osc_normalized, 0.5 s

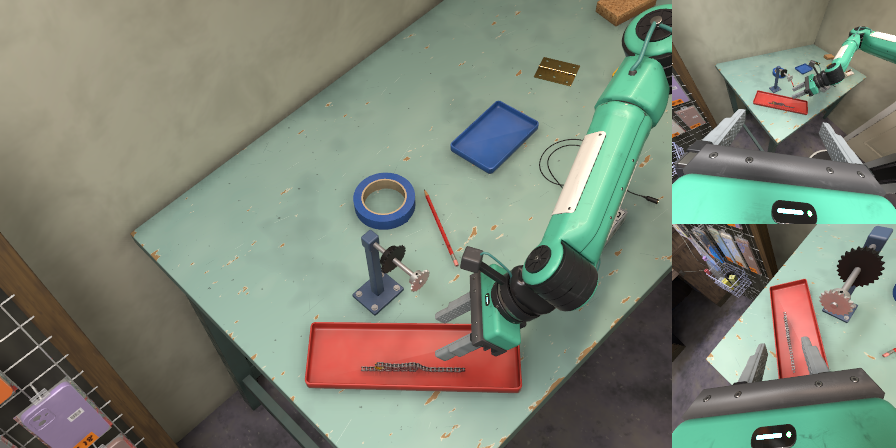R 529 -326 127, 69 -3 -72, -9 -100 -4, 51. L 630 48 392, -7 -88 -46, -100 7 3, 110. Camera 574 191 1134, 9 -58 -81, -99 1 -12

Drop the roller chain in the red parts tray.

[-0.265, 0.057, 0.405, -0.003, -0.007, 0.001, -1.00, 0.000, 0.001, 0.000, 0.000, 0.000, 0.000, -1.00]
